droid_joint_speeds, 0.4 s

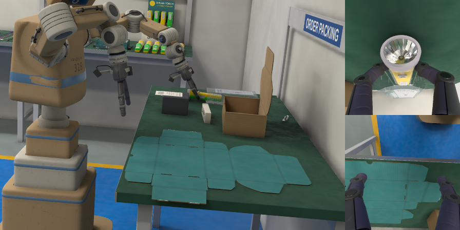R joints 153 63 -122 133 -84 21 66, 330 -374 912, 20 0 -98, 0 100 0, 126, tips 0 -74 146, 0 74 147. L joints 112 42 -120 85 -49 -8 42, 596 350 808, 54 -1 -84, 2 100 0, 30, tips 0 23 145, 0 -24 146. Torso joints 352. Base. Camera 493 -2064 1347, 0 97 -26, 100 2 8

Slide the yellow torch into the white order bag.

[0.00, 0.00, 0.00, 0.00, 0.00, 0.00, 0.00, 0.00, 0.000, 0.000, 0.000, 0.000, 0.000, 0.000, -0.13, -0.29, 0.01, -0.62, 0.04, 0.30, -0.19, 0.87, 0.000, 0.000, 0.000, 0.000, 0.000, 0.000, 0.000, 0.000, 0.000, 0.000]
